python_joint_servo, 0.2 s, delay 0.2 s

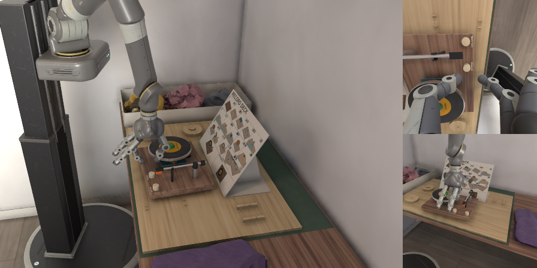R joints 47 52 18 131 94 -18 44, 370 -173 144, -3 -1 -100, -96 -28 3, 35, tips 0 -30 176, 30 123 158, 0 28 178, -30 124 157. Torso joints 968. Base. Camera 602 -1379 959, -3 87 -50, 100 5 3
arm.servo_j([0.818, 0.907, 0.319, 2.278, 1.639, -0.316, 0.766])
arm.gripper.move(0.035)
arm.move_thumb(0.000, -0.030, 0.176)
arm.move_index(0.030, 0.123, 0.158)
arm.move_middle(0.000, 0.028, 0.178)
arm.move_ring(-0.030, 0.124, 0.157)
torso.move(0.968)
base.move(0.000, 0.000, 0.000)

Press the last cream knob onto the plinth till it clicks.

arm.servo_j([0.980, 0.735, 0.455, 2.377, 1.969, -0.391, 0.445])
arm.move_index(0.030, 0.125, 0.157)
arm.move_middle(0.000, 0.029, 0.179)
